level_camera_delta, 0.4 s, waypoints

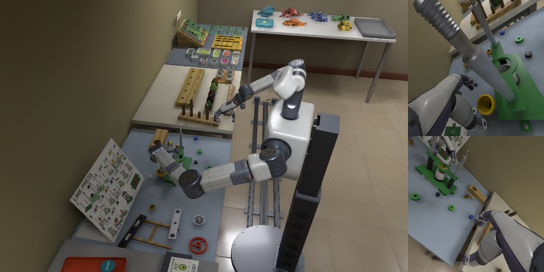R 151 1142 1620, 0 100 5, -100 0 5, 81, tips 15 -1 124, 24 95 125, 6 95 125, -10 40 66, -21 39 59. L -215 1240 1314, 1 100 0, 21 0 -98, 82, tips 15 2 124, 24 -95 125, 6 -95 125, -10 -40 66, -21 -39 60. Base. Camera 2088, 1 62 79, 100 -2 0

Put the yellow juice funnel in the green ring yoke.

R500500500500500500499t500500500i500501500m500501500r500500500l501500500 L499505503500501501499t500500500i500500500m500500500r500500500l500500499 B500500500
